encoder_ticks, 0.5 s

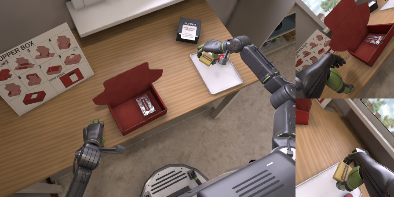R joints 51 48 -48 59 82 -53 -33, 599 -385 863, 0 -1 -100, 87 48 0, 61, tips 15 8 125, 24 84 126, 6 83 125, -9 41 58, -21 40 52. L joints 18 58 -29 126 41 -66 30, 433 240 918, 6 -1 -100, -95 31 -6, 73, tips 15 -3 124, 21 -90 125, 4 -91 125, -12 -91 122, -27 -91 109. Torso joints 463. Base. Camera 148 166 1885, 34 -17 -92, -42 -91 1
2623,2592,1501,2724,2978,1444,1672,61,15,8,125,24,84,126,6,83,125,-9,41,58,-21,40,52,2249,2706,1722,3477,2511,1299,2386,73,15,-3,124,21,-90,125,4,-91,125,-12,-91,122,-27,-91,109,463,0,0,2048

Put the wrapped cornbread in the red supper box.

2619,2619,1481,2883,3051,1360,1574,47,15,16,124,24,80,126,6,80,125,-10,42,57,-21,41,51,2249,2706,1723,3478,2511,1299,2387,72,15,-3,124,21,-90,125,4,-91,125,-12,-92,122,-28,-92,108,463,0,0,2048
